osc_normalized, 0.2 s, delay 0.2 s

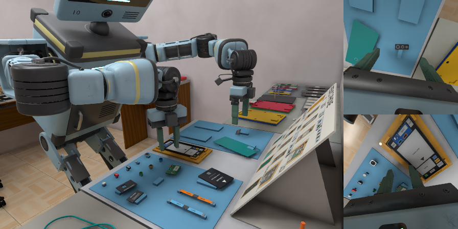R 471 -54 794, 1 0 -100, 56 83 0, 38. L 598 230 822, 0 0 -100, 0 100 0, 100. Base. Camera 855 -558 1098, -56 77 -31, 82 58 -5

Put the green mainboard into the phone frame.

[0.123, -0.140, -0.013, 0.005, 0.001, -0.366, 0.31, 0.000, 0.000, 0.000, 0.000, 0.000, 0.000, -0.81, 0.000, 0.000, 0.000]
